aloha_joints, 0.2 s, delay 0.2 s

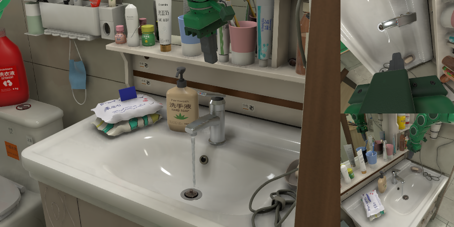R joints 7 10 6 18 -9 23 -90, 711 -169 1083, 20 -2 -98, 96 -20 20, 0. Camera -222 -744 1416, 73 55 -40, 59 -81 -4
[0.128, 0.170, 0.108, 0.307, -0.166, 0.400, -1.576, 0.00]

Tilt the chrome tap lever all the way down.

[0.170, 0.173, 0.041, 0.330, -0.049, 0.347, -1.039, 0.00]
